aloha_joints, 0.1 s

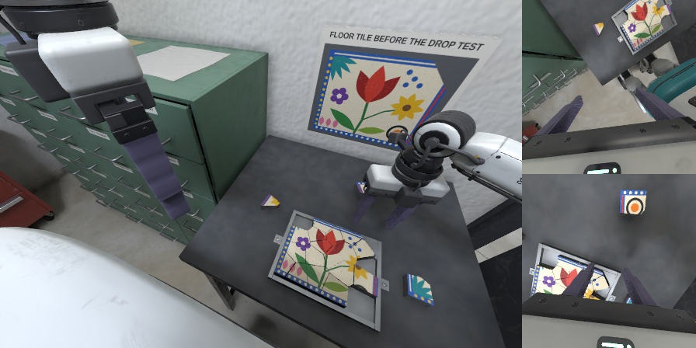R joints 81 29 -83 91 -97 94 48, 487 -122 69, -1 0 -100, 23 -97 0, 70. L joints -4 126 45 130 141 -91 31, 250 240 308, 0 0 -100, -44 -90 0, 128. Torso joints 330. Base. Camera 143 33 500, 63 29 -72, 41 -91 0
[-0.073, 2.195, 0.786, 2.277, 2.468, -1.592, 0.542, 1.00, 1.416, 0.508, -1.440, 1.585, -1.693, 1.634, 0.837, 0.54, 0.330, 0.000, 0.000, 0.000]

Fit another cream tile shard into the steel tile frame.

[-0.073, 2.194, 0.786, 2.277, 2.469, -1.592, 0.541, 1.00, 1.444, 0.378, -1.446, 1.270, -1.708, 1.614, 0.576, 0.54, 0.330, 0.000, 0.000, 0.000]
